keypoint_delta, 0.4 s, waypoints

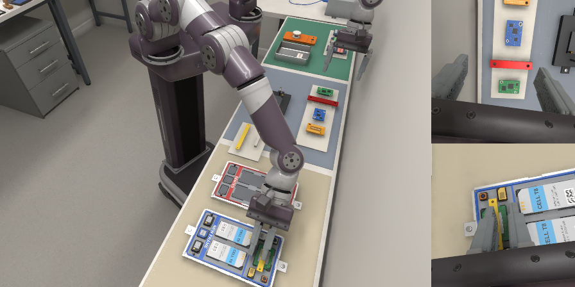R 97 657 265, -26 72 -64, -92 0 38, 19. L 406 537 800, -11 97 -23, -88 2 48, 94. Camera 1550, 0 74 67, 100 0 0

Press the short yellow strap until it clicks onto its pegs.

R499513500504501501495501504 L500500500501500499501501499
